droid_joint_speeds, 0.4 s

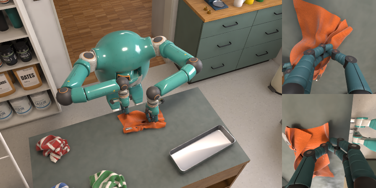R joints 114 60 -71 129 95 -89 -86, 392 -92 899, 9 1 -100, -100 -1 -9, 0, tips 0 1 144, 12 9 145, -12 3 147. L joints 123 47 -81 95 -77 87 92, 500 34 914, -1 0 -100, 95 30 -1, 0, tips 0 3 143, 12 2 144, -12 -4 146. Torso joints 382. Base. Camera 1274 -280 2101, -62 20 -76, 32 95 -1

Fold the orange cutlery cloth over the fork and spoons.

[0.00, 0.00, 0.00, 0.00, 0.00, 0.00, 0.00, 1.00, 0.000, 0.000, 0.000, 0.000, 0.000, 0.000, 0.000, 0.000, 0.000, 0.03, -0.01, 0.02, -0.04, 0.01, 0.05, -0.09, 1.00, 0.000, -0.003, -0.001, 0.000, 0.000, 0.000, 0.000, 0.000, 0.000, 0.000, 0.000, 0.000, 0.000]
